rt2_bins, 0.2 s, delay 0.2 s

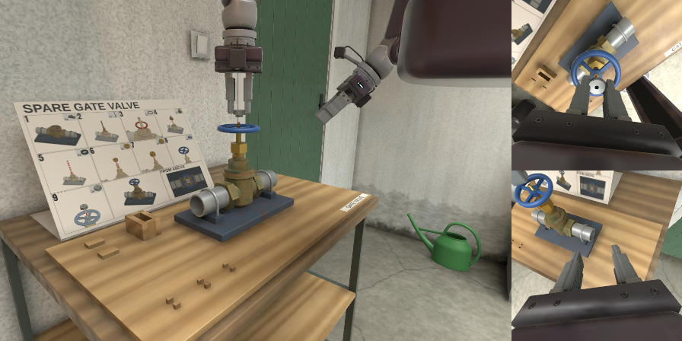R 392 -204 235, 60 37 -71, 53 -85 1, 48. L 486 4 259, 0 0 -100, -81 -59 0, 25. Base. Camera 46 492 297, 60 -75 -26, -78 -63 2

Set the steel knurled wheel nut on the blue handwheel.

0 128 128 128 128 128 128 125 129 129 127 128 128 128 221 128 128 128
